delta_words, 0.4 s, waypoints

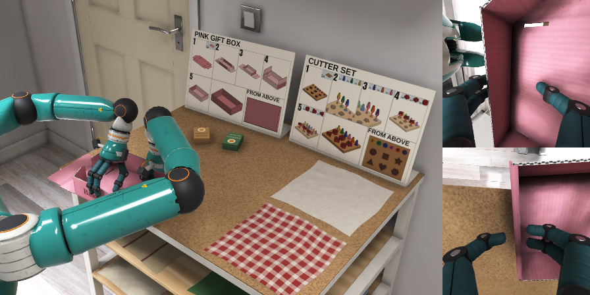R -156 844 1109, 0 100 0, -83 0 55, 30, tips 0 -24 129, 12 23 131, -12 23 131. L -328 861 1154, -26 88 -39, 49 47 74, 67, tips 0 42 142, 12 -42 144, -12 -42 144. Base. Camera 897, 0 53 85, 100 0 0

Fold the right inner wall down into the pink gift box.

R right 8 up 19 near 4 tipaway 0 close 1t500500500i500500499m500500499 L left 1 down 7 away 1 tipnear 1 tipleft 1 open 4t500507501i500503499m500504500 B500500500
